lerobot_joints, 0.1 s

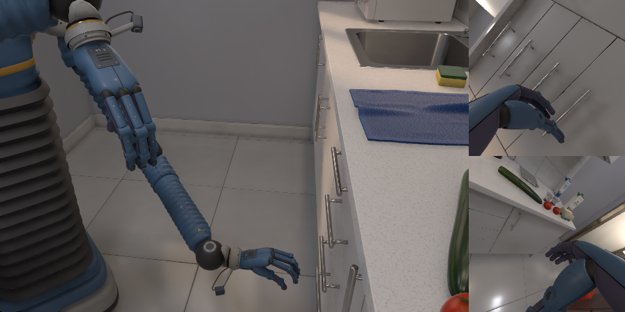R joints 104 14 -81 88 -121 90 -107, 809 130 995, 0 0 -100, 100 0 0, 116, tips 15 -27 139, 23 111 142, 6 111 142, -11 111 137. L joints 19 20 -13 73 -74 -51 100, 802 533 410, 54 55 -63, -46 -43 -77, 33, tips 15 -17 144, 23 -66 142, 6 -66 143, -10 -67 137. Torso joints 238. Camera 1364 -67 1293, -70 51 -50, 59 80 0
{"right_j1.pos": 103.9, "right_j2.pos": 13.6, "right_j3.pos": -81.4, "right_j4.pos": 88.3, "right_j5.pos": -120.6, "right_j6.pos": 89.5, "right_j7.pos": -107.5, "right_grip.pos": 100, "right_thumb_x.pos": 15.0, "right_thumb_y.pos": -27.0, "right_thumb_z.pos": 138.7, "right_index_x.pos": 23.0, "right_index_y.pos": 110.7, "right_index_z.pos": 142.2, "right_middle_x.pos": 6.1, "right_middle_y.pos": 110.9, "right_middle_z.pos": 142.1, "right_ring_x.pos": -10.6, "right_ring_y.pos": 111.5, "right_ring_z.pos": 137.5, "left_j1.pos": 18.6, "left_j2.pos": 20.0, "left_j3.pos": -13.1, "left_j4.pos": 73.0, "left_j5.pos": -73.7, "left_j6.pos": -51.0, "left_j7.pos": 100.3, "left_grip.pos": 29, "left_thumb_x.pos": 14.6, "left_thumb_y.pos": -17.4, "left_thumb_z.pos": 144.4, "left_index_x.pos": 23.0, "left_index_y.pos": -65.6, "left_index_z.pos": 142.0, "left_middle_x.pos": 6.0, "left_middle_y.pos": -65.7, "left_middle_z.pos": 142.6, "left_ring_x.pos": -10.4, "left_ring_y.pos": -66.5, "left_ring_z.pos": 137.4, "t1.pos": 237.7}

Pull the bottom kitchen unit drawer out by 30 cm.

{"right_j1.pos": 103.9, "right_j2.pos": 13.6, "right_j3.pos": -81.4, "right_j4.pos": 88.4, "right_j5.pos": -120.5, "right_j6.pos": 89.5, "right_j7.pos": -107.5, "right_grip.pos": 100, "right_thumb_x.pos": 15.0, "right_thumb_y.pos": -27.0, "right_thumb_z.pos": 138.7, "right_index_x.pos": 23.1, "right_index_y.pos": 110.7, "right_index_z.pos": 142.2, "right_middle_x.pos": 6.1, "right_middle_y.pos": 110.9, "right_middle_z.pos": 142.1, "right_ring_x.pos": -10.6, "right_ring_y.pos": 111.5, "right_ring_z.pos": 137.5, "left_j1.pos": 20.6, "left_j2.pos": 19.2, "left_j3.pos": -14.5, "left_j4.pos": 67.4, "left_j5.pos": -78.6, "left_j6.pos": -51.8, "left_j7.pos": 107.4, "left_grip.pos": 28, "left_thumb_x.pos": 14.5, "left_thumb_y.pos": -17.4, "left_thumb_z.pos": 144.4, "left_index_x.pos": 22.9, "left_index_y.pos": -65.6, "left_index_z.pos": 141.9, "left_middle_x.pos": 6.8, "left_middle_y.pos": -65.7, "left_middle_z.pos": 142.1, "left_ring_x.pos": -10.4, "left_ring_y.pos": -66.5, "left_ring_z.pos": 137.4, "t1.pos": 237.9}
